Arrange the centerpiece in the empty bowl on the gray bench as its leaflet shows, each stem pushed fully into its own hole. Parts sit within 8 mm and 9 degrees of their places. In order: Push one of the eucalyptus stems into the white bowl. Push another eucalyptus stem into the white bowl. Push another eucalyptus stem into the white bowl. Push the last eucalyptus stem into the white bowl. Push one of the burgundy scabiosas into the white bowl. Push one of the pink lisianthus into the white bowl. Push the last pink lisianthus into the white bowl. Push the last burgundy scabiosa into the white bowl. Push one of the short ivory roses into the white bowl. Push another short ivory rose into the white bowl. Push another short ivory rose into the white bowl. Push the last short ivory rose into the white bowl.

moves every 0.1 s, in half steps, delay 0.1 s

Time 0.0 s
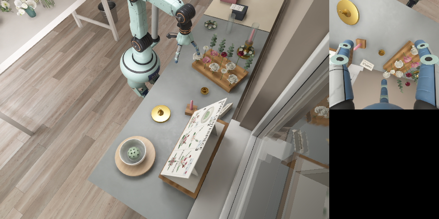C560 R515720471499600500561500579142t500418647i571541647m429541647e450656528

hold
R500494500
R500482500e500482500
R500464500e500464500
R501452498e500454500
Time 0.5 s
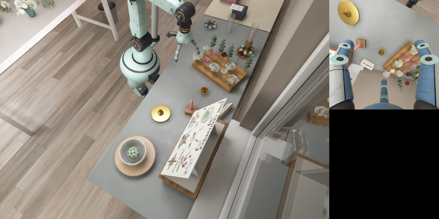C560 R515716472499600500561500579142t500418647i571541647m429541647e450652528

R501446498500500500500e500456500
R501450498e500456500
R500458500e500456500
R502462501500500500500e500454500
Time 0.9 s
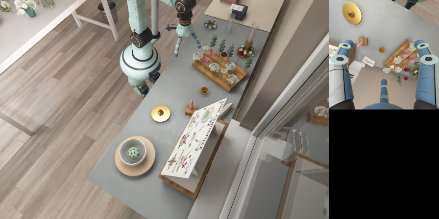C560 R516706471500600500561500579142t500418647i571541647m429541647e450645528

R502464501e500452500
R500474500e500452500
R498492499e501470498
hold
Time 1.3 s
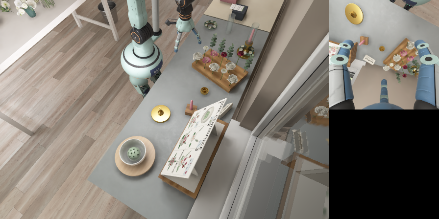C560 R516699471500600500561500579142t500418647i571541647m429541647e450635528

hold
R497496505500500500500
hold
hold
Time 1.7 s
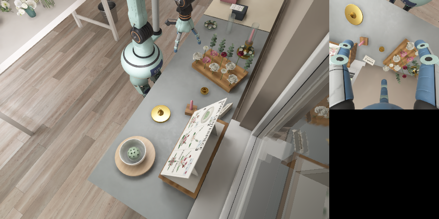C560 R515700472499600500561500579142t500418647i571541647m429541647e450634528

B500498501
B500494502
B499489503
B499484505
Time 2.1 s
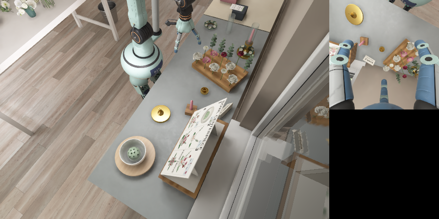C560 R514700470499600500560500580142t500418647i571541647m429541647e449634526

B499480507
B499477508
B498474508
B498470509
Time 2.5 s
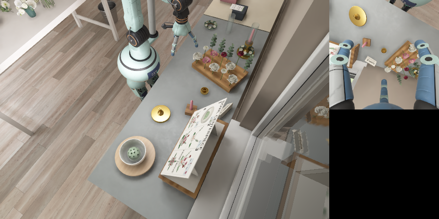C560 R510700465499600500559500581142t500418647i571541647m429541647e444634521

B498467511
B498465512
B498464512
B498463512
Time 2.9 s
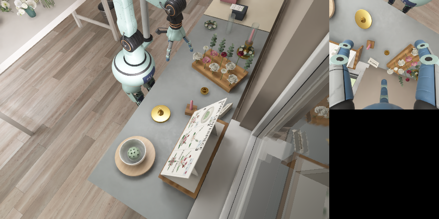C560 R501700454499600500556500583142t500418647i571541647m429541647e433634507

B498464512
B498464512
B497464512
B497465511
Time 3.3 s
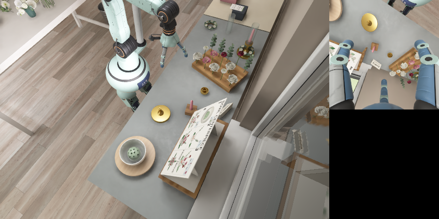C560 R494700444499600500552500585142t500418647i571541647m429541647e423634494

B498467511
B499470510
B499473509
B498477507
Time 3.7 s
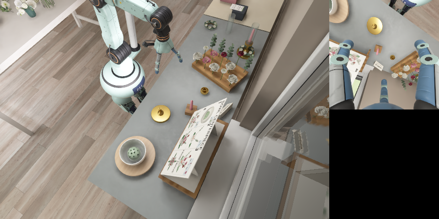C560 R487700435499600500550500587142t500418647i571541647m429541647e415634482

B498481506
B499485505
B500489504
B500494502
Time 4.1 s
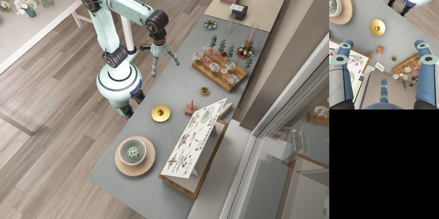C560 R484700431499600500549500587142t500418647i571541647m429541647e412634478

hold
hold
hold
hold
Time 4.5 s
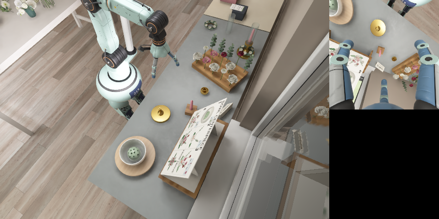C560 R484700430499600500548500588142t500418647i571541647m429541647e411634476

hold
hold
hold
R508496506t500508500i493496500m507496500
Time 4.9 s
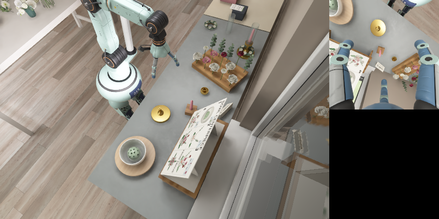C560 R484700430499600500548500588142t500418647i571541647m429541647e411634476

R519492511500498500500t500512500i490494500m510494500
R527490517500496500500t500511500i490495500m510495500
R533490523498494499500t500508499i491495499m509495499
R543492533498492496500t500506500i491495500m509495500
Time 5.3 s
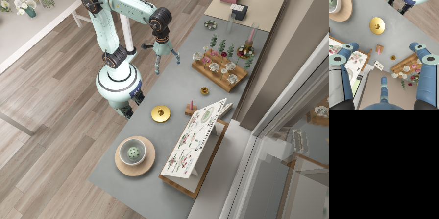C560 R489698433499600500547501589123t500430647i560535647m440535647e413634475

R554494541498492496500t500505500i491494500m509494500
R568496556498490496500t500506500i490494500m510494500
R582498571496486495500t500507500i490494500m510494500
R587502582495484494500t500508500i490494500m510494500
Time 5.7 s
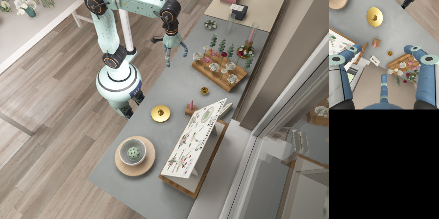C560 R504697446502600497538502592097t500439647i547527647m453527647e420634472

R586508586493484493500t500508500i490494500m510494500
R586516593493484493500t500508500i490494500m510494500
R580520594491484491500t500508500i490495500m510495500
R576524596488482489500t500509500i495498500m505498500
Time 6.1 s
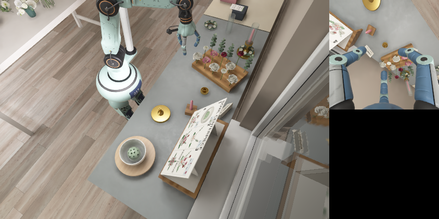C560 R521699463506599491528507596076t500448647i537521647m463521647e428636472

R574528599488482489500t500511500i496498500m504498500
R573532601487484488500t500511500
R568536600485484487500t500506499i489493497m511493497
R561540600482482487500t500504500i499499500m501499500
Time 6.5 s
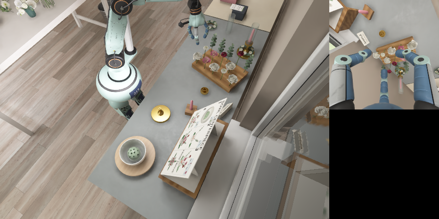C560 R539706487517597480515517597057t500461647i530518646m469518646e444641480

R556544601480484486500
R554548603480484486500i505503501m495503501
R550552602479484485500
R547556602476484485500
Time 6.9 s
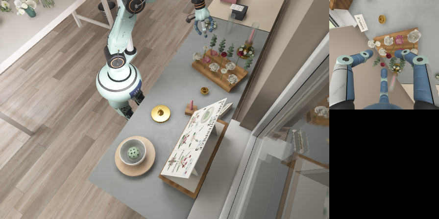C560 R551716509529590468506532595058t500463647i532518647m468518647e455648492

R543558602476486485500
R538560601476486485500
R534564603473486486500
R531568601473488486500
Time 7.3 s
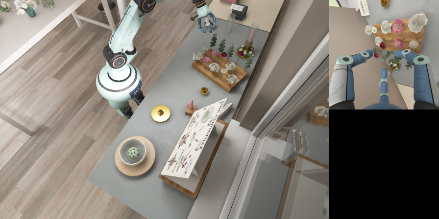C560 R560729531541579455500549587058t500463647i532519647m468519647e465660510

R528570599473488486500
R522568589477490488500
R516564580478492489500
R512552563481494492500
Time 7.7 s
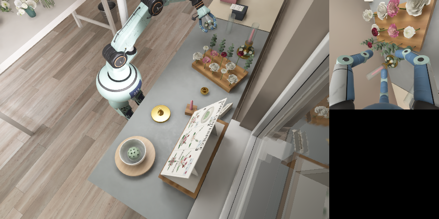C560 R565743551551566445499565576058t500463647i532519647m468519647e472680528

R507542545489494495500
R505530528495496497500
R504518515
R503510507
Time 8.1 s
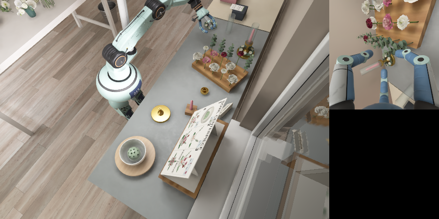C560 R567749558554562443499569573058t500463647i532519647m468519647e473690534

R502506504
hold
R500502500
hold
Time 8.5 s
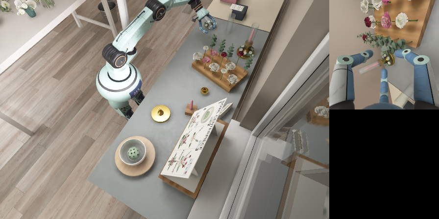C560 R567751559554562443499569573058t500463647i532519647m468519647e473692535

hold
hold
R504510491
R507522483
R510534480
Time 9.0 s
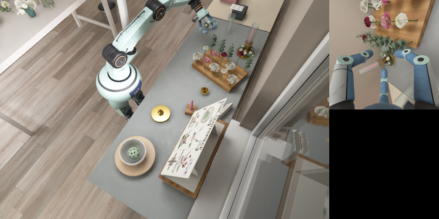C560 R568752558554562443499569573058t500463647i532519647m468519647e474692534

R512542479
R513548482
R512550484
R509544487
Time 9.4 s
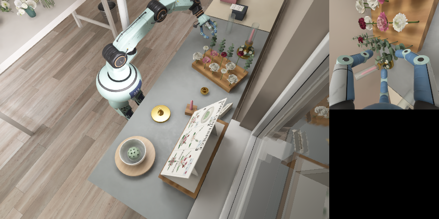C560 R570762553554562443499569573058t500463647i532519647m468519647e477695533

R509534491
R506524495
R503518495
R502512497
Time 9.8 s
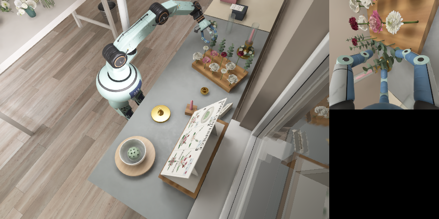C560 R572768552554562443499569573058t500463647i532519647m468519647e478698533

R501508498
R501506498
hold
hold
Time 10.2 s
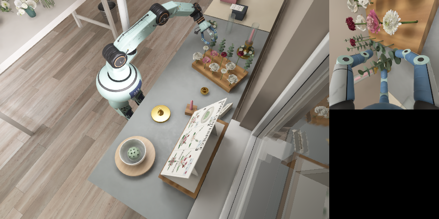C560 R572771551554562443499569573058t500463647i532519647m468519647e478699533

Rt500506500i495497500m505497500
Rt500512500i490494500m510494500
Rt500512500i490494500m510494500
Rt500513500i489494500m511494500
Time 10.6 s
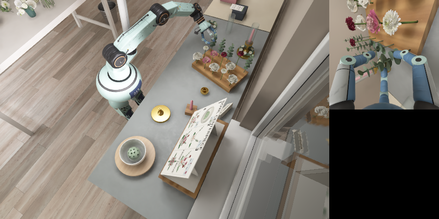C560 R572771551554562443499569573041t500473647i526515647m475514647e478699533

Rt500513500i500500499m511494500
Rt500501499i496498498m503499499
Rt500501497i490495495m507497496
Rt500503496i486493495m508496494
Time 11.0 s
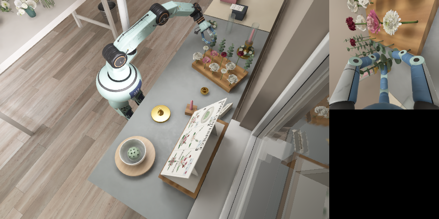C560 R572770551554562443499569573034t500479647i526514647m478512648e478699533

Ri489495497m507497496
Rt500503499i490497497
Rt500502499i493499498m505498498
R502500501t500504499i491498497m507496497
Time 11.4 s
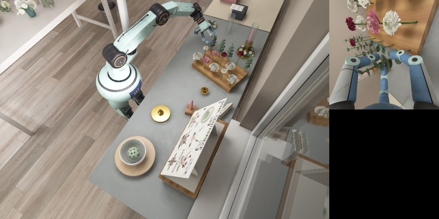C560 R572771551554562443499569573030t500479645i523510646m480512646e478699533

Ri489498497m508495497
Rt500505498i488497496m509494496
R500492500t500506498i487496496m511494496
R500484500t500507497i486496495m511494495
R502476501
R503472500m511494495
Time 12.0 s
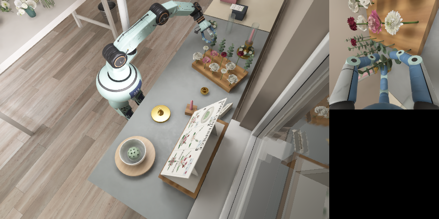C560 R572768551554562443498569573029t500480645i523510646m480511646e478697533

R501464498i485496495
R500456500
R500448500503502500500
R501436496506504502500t500505498i489496496m510495496
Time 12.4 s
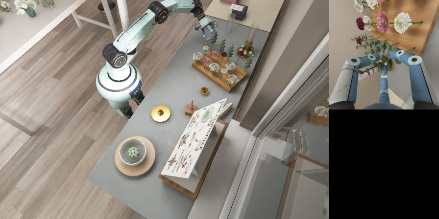C560 R572760551554562443499568573028t500480645i522510646m480510646e477692531

R497424483514504505500t500504499i491497497m508497497
R492412467519506508500
R484408447523510512500
R477410429527512514500
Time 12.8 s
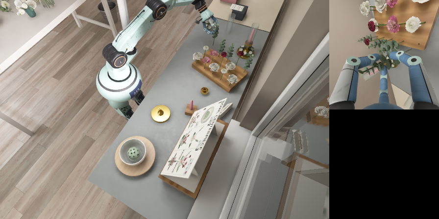C560 R571745548550569447499561579028t500480645i522510646m480511646e475683526

R468422414527512514500t500506498i489496496m510495496
R462432404527512514500t500507497i488495495m511495495
R458444397526514516500m512494495
R456454393526514516500
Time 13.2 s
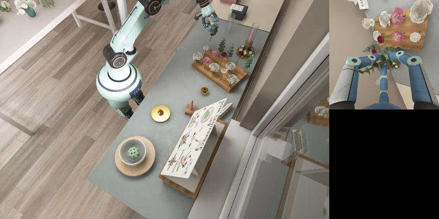C560 R563726527537584460502542591028t500480645i521510646m480511646e466658504

R453464393524514515500
R452470392521514515500
R450476391521514515500
R450482391520514514500
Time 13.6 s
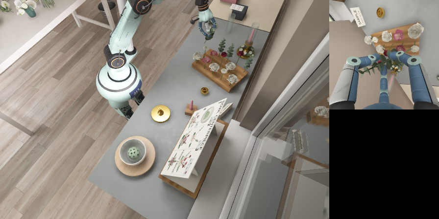C560 R554720507526592472507527596028t500481645i521510646m480511646e458649491

R448484387518514513500
R446488390516514512500
R442492388515516510500
R443496391513514509500
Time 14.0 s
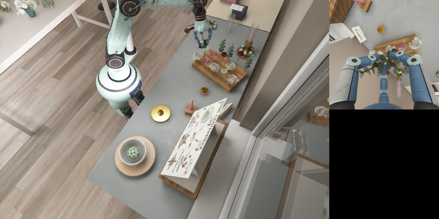C560 R542716483515598484515514598028t500481645i521510646m480511646e448642478

R442498392511514508500
R440500391510514507500
R439502393508514506500
R437504391508514506500
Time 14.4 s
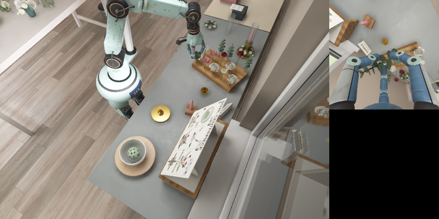C560 R527716456508599493527504596028t500481645i521510646m480511646e436638470

R436506393507514505500
R438510394505514503500
R436510393505514503500
R435512395503514502500
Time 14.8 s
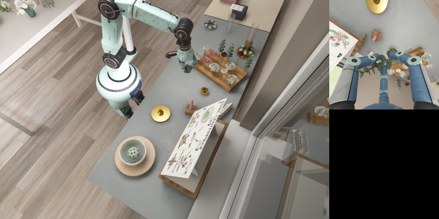C560 R514717435505600498535500593028t500481645i521510646m480511646e432637467

R434514396502512501500
R434516396500512500500
R431518397500514500500
R430518398501514498500
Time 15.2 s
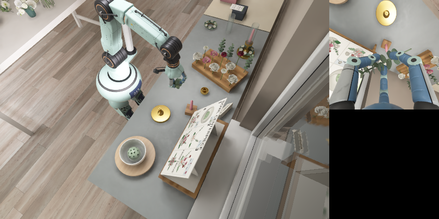C560 R498721409506600502546496589028t500481645i521510646m480511646e429637462

R430520398500512497500
R428520397500512497500
R430522398498512496500
R430524398498512496500
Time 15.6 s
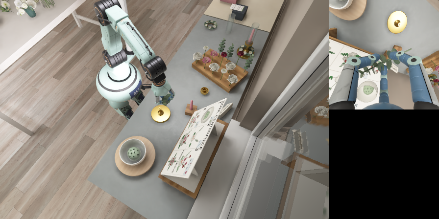C560 R484724390508600503553493585028t500481645i521510646m480511646e429639456

R428524402498512496500
R426526401496512495500
R425528402496512492500
R424528404496510492500
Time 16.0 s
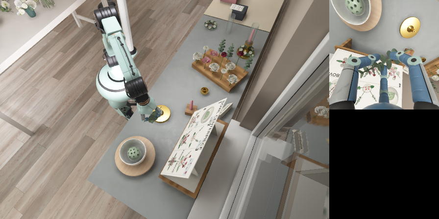C560 R469729368513599501560491579028t500481645i521510646m480511646e428642444

R424528407496510492500
R423530405496510492500
R423532405497510490500
R423534408495510489500
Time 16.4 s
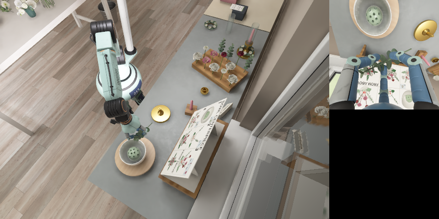C560 R450736345521598498566487574028t500481645i521510646m480511646e423650426

R420536409495510489500
R421534411495510489500
R424534417496506492500
R431534424
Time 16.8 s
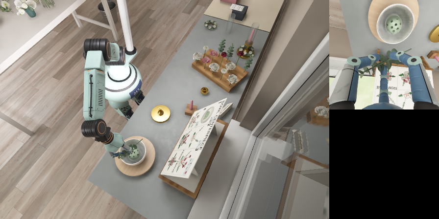C560 R433744325529596494570483570028t500481645i521510646m480511646e414662410

R442530437498502499500
R451526448
R462522461
R470518469
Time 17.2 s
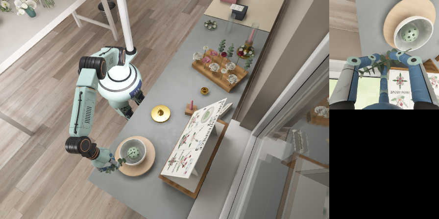C560 R420750312530595494570483569028t500481645i521510646m480511646e408675400

R481512479t500505498i489496496m510495496
R488508486t500503499i491497497m508497497
R491506491
R493506495499500502500
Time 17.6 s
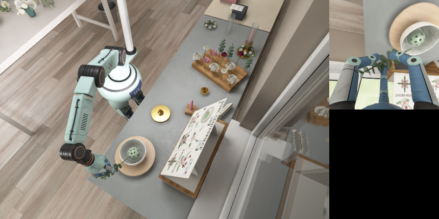C560 R416752308530595494570483569028t500480645i521510646m480511646e406679397

R495504497t500504498
R498504496
hold
R500502500
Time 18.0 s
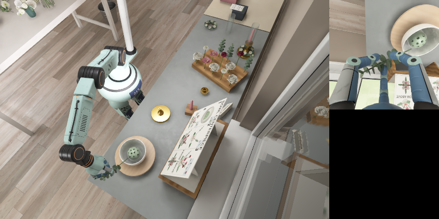C560 R415753307529595493570484569028t500480645i521510647m480511646e405680396

hold
hold
hold
R496510495503498500500
R494522491504494501500
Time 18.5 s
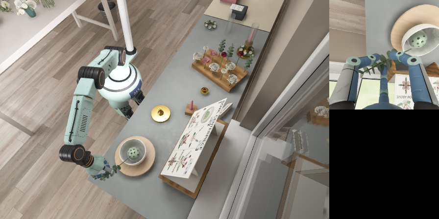C560 R415753307529595493570483570028t500480645i521510647m480511646e405682396

R497530490505494503500
R501534496505494503500
R502530504
R505524511503496500500
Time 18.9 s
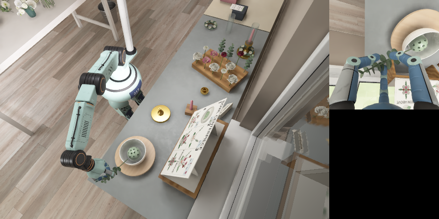C560 R415759305528596498567482572028t500480645i521510647m480511646e405688392

R506518512
R507514510
R507510510
R506508512
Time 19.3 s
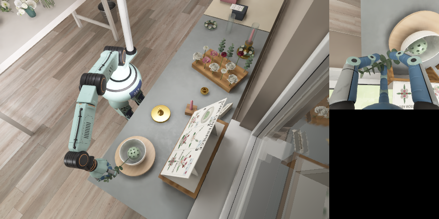C560 R416764308528596500566481573028t500480645i521510647m480511646e406686393

R505508511
R505508511
R507508510
R507508510
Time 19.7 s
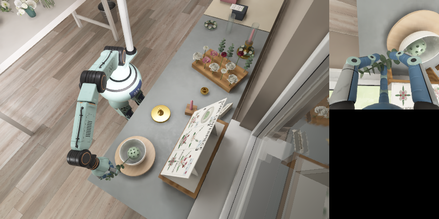C560 R417766310528596500566481573028t500480645i521510647m480511646e407683395

R506510512
R506510512
R506508512
R506506509
